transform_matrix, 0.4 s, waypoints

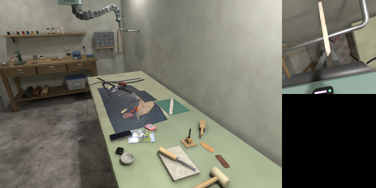R 769 27 685, 12 0 -99, -7 -100 -1, 19. Base. Camera 11 -2971 775, 32 86 -41, 93 -36 -1
matrix: 0.990 -0.066 0.124 0.769 -0.066 -0.998 -0.001 0.027 0.124 -0.007 -0.992 0.685; gripper: 0.019
base: 0.000 0.000 0.000

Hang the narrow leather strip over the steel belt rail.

matrix: 0.995 -0.002 0.104 0.774 -0.002 -1.000 0.001 0.027 0.104 -0.001 -0.995 0.672; gripper: 0.017
